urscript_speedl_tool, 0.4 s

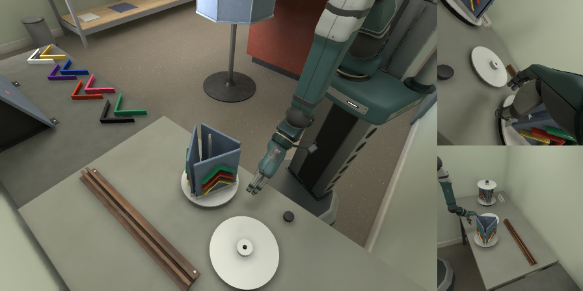R 139 606 380, -28 96 -7, -54 -21 -82, 59, tips 15 10 125, 21 84 126, 4 83 126. Base. Camera 706, 2 75 66, 100 -3 0

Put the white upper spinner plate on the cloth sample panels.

speedl(in_tool([0.056, 0.132, 0.020, -0.04, -0.32, -0.65]), a=5)
rq_move(99)
set_thumb([0.000, 0.000, 0.000])
set_index([0.000, 0.000, 0.000])
set_middle([0.000, 0.000, 0.000])
set_base([0.000, 0.000, 0.000])
